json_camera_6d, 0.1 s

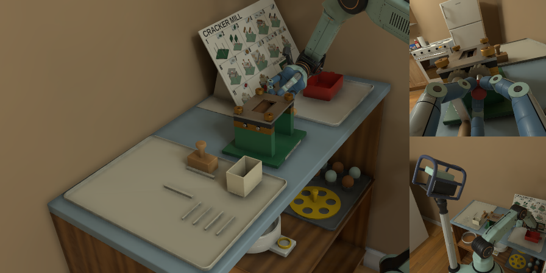R 211 -121 1350, -53 50 -69, -53 44 73, 14, tips 0 -10 145, 11 6 145, -19 11 146. Base. Camera 713, -9 -85 -52
{"arm": {"position": [0.211, -0.121, 1.350], "rotation": [-0.664, -0.748, -0.026, -0.526, 0.442, 0.727], "gripper": 0.014, "thumb": [0.000, -0.010, 0.145], "index": [0.011, 0.006, 0.145], "middle": [-0.019, 0.011, 0.146]}, "base": [0.000, 0.000, 0.000]}

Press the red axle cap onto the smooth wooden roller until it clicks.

{"arm": {"position": [0.212, -0.122, 1.350], "rotation": [-0.664, -0.747, -0.025, -0.526, 0.442, 0.727], "gripper": 0.000, "thumb": [0.000, 0.000, 0.140], "index": [-0.005, -0.001, 0.136], "middle": [-0.001, 0.002, 0.137]}, "base": [0.000, 0.000, 0.000]}
